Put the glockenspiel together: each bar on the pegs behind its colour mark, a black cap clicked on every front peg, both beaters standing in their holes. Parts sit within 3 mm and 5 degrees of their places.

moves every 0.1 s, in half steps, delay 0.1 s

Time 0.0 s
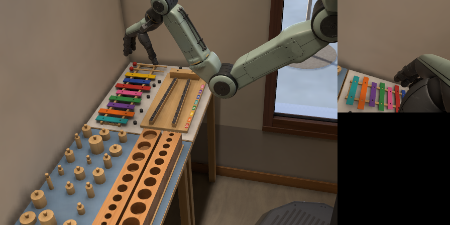C537 R453688588500600500421500562115t519487648i527625649m505626650r484626645e528701557

hold
Rm500498500
Ri497500500m500477498r500488501
Ri495500500m501448482r500451492
Ri493500499m502436455r502430465
Rm502454450r503441438
Rm502480465r504473445
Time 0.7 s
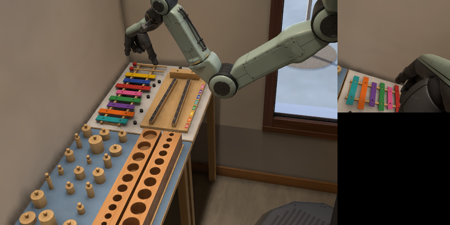C537 R453689588500600500421500562086t519487648i521622649m506563618r484563624e528701557

hold
Rm500498492r500500491
Rm500500494
R500496500
R500486500e500486500
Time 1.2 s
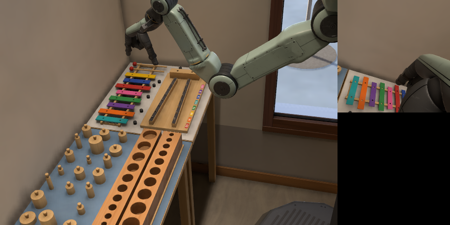C537 R453688588500600500421500562081t520487647i520621650m508552591r487549580e528701557

R500474500e502474499
R500462500e500462500
R502454499e498456501
R500446500e495452503
R500452500e496456502
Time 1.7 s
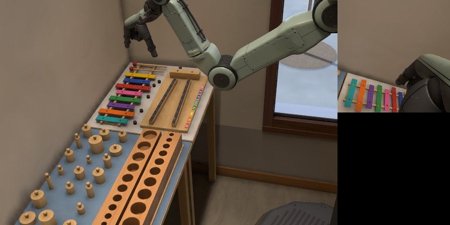C537 R454679588500600500421500562081t520487647i520621650m508553590r487549580e528693557

R500458500e498460501
R500464500e502462499
R500462500e502462499
R500462500e500460500
R500460500e500460500
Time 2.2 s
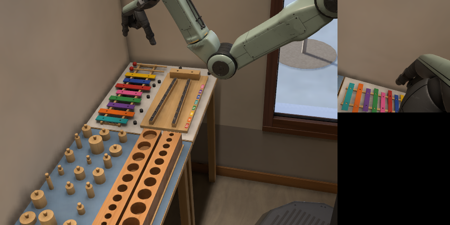C537 R453667588500600500421500562081t520487647i520621650m508553590r487549580e527681557

R500460500e500460500
R500462500e502462499
R500460500e500460500
R501460502e500460500
R501460502e500460500
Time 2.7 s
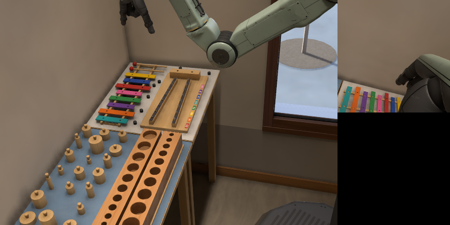C537 R453656588500600500421500562081t520487647i520621650m508553590r487549580e527670557

R500466500e504464498
R500476500e507472496
hold
hold
R500500500
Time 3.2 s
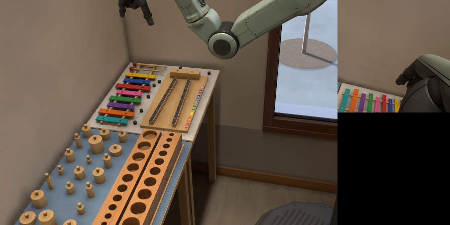C537 R453650588500600500421500562081t520487647i520621650m508553590r487549580e528662557

hold
hold
R508512502501506502500t500501500i500499500
R516530505500512504500t500504501i500496500
R528558510498520505500t500508501i500494500
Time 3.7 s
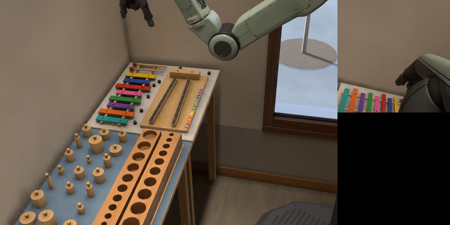C537 R454652588499600500423499564078t520488648i520618651m508553590r487549580e529663557

R535578515498528508500t500510501i500494499
R542590518499532510500t500511500
R542594518500534512500t500510500i500495499
R542594518500534512500t500510500i500493500
R544594517499534510500t500511500i500490500
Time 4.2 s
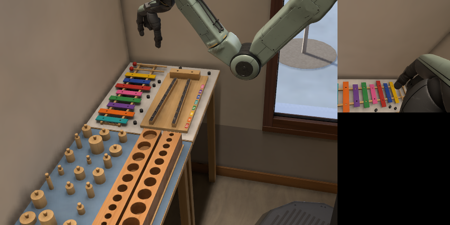C537 R464675592490599500445494583058t520503649i520608650m508553590r487549580e546679552

R544594517499534510500t500511500i500489500
R542594518500534512500t500511500i500489500
R542594518500534512500t500510500i500490500
R541594516499534510500t500510500i500490500
R541592516499534510500t500509500i500495500
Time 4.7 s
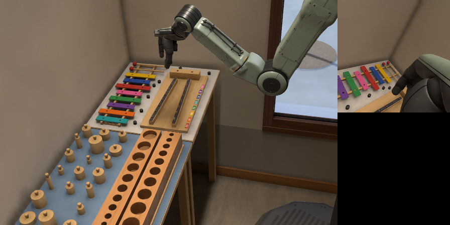C537 R476701598480598503475492596033t520520649i520591650m508553590r487549580e567692545

R538588516499532510500t500502500i500495500
R529566511499524507500t500503500
R519540506500516504500i500496499
R508518502t501511498i501488498m500500497r500500498
Rt500502500i500499500m500500499r500499500
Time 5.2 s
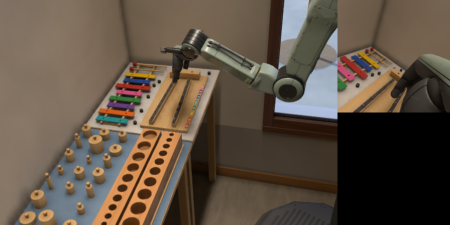C537 R483718601474596507498492600023t520526649i520584650m508553590r487549580e579696541

R500500500t500505499i500496499r500500499
Rt499497501i499506501m500500502r500500501
hold
Ri499504501 B506500500
B517500500
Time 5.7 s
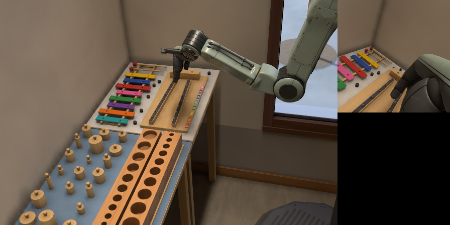C537 R483719601474596508498492600020t520529649i520584650m508553590r487548580e580696540

Rt500499500 B530500500
B540500500
B547500500
B552500500
B555500501
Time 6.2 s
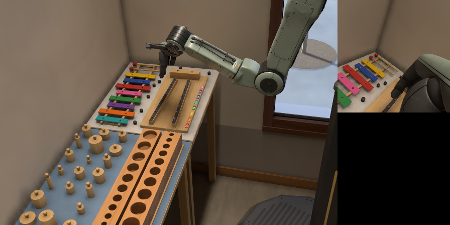C537 R467719614474596507498492600021t519528649i520584650m508553590r487548580e566696551

B554500501
B550500500
B544500500
B535500500
B524500500
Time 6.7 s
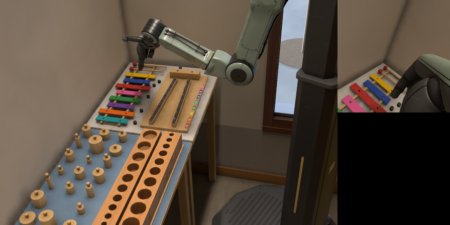C537 R445719630474596507498492600021t519528649i520584650m508553590r487548580e544696568

B512500500
hold
hold
hold
hold
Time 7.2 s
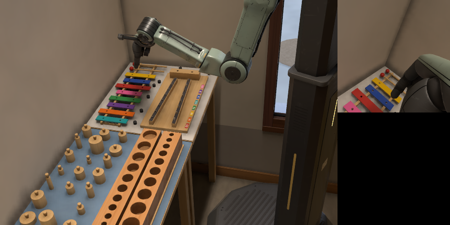C537 R442718633474596507498492600021t519528649i520584650m508553590r487548580e539696573

hold
hold
hold
R500502500
R495514503500504500500
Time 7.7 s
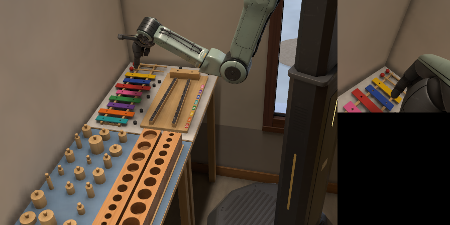C537 R442719633474596507498492600021t519528649i520584650m508553590r487548580e539696573

R486530508499508503500
R475556513500514504500
R469578519499520507500
R464586522499524507500
R464588522499524507500
